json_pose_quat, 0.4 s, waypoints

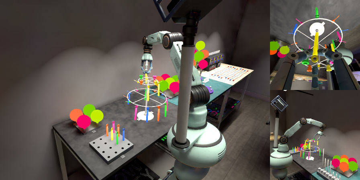R 492 -154 1125, -26 29 -92, -96 -22 20, 40, tips 0 -14 147, 12 8 147, -49 28 147. Base. Camera -385 866 1579, 63 -65 -42, -70 -71 4
{"arm": {"position": [0.492, -0.154, 1.125], "rotation": [0.031, -0.757, 0.623, 0.195], "gripper": 0.040, "thumb": [0.000, -0.014, 0.147], "index": [0.012, 0.008, 0.147], "middle": [-0.049, 0.028, 0.147]}, "base": [0.000, 0.000, 0.000]}

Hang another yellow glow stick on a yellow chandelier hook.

{"arm": {"position": [0.480, -0.157, 1.093], "rotation": [0.030, -0.749, 0.633, 0.193], "gripper": 0.026, "thumb": [0.000, -0.011, 0.146], "index": [0.008, 0.004, 0.144]}, "base": [-0.001, 0.000, 0.000]}
